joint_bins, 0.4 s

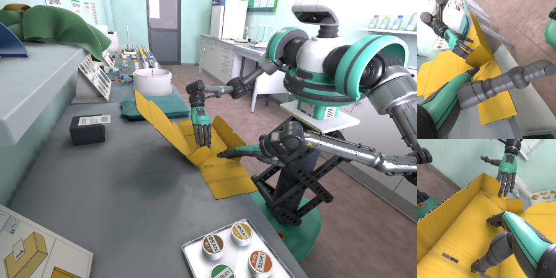R joints 40 27 -35 93 72 -82 -56, 478 -69 795, 2 3 -100, -2 100 3, 96, tips 16 -13 122, 21 104 125, 4 107 125, -12 107 122, -28 103 103. L joints 9 58 -16 123 64 -56 -54, 443 210 808, 40 13 -91, -19 98 6, 96, tips 122 -1 32, 27 -144 97, 4 -153 102, -17 -145 98, -39 -121 87. Torso joints 225. Base. Camera 733 662 1244, -31 -81 -50, -95 32 7

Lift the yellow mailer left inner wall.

128 128 128 128 128 128 128 234 128 128 128 128 128 128 128 128 128 128 128 128 128 128 128 79 149 174 119 184 137 121 253 128 128 128 128 128 128 128 128 128 128 128 128 128 128 128 128 128 128 128
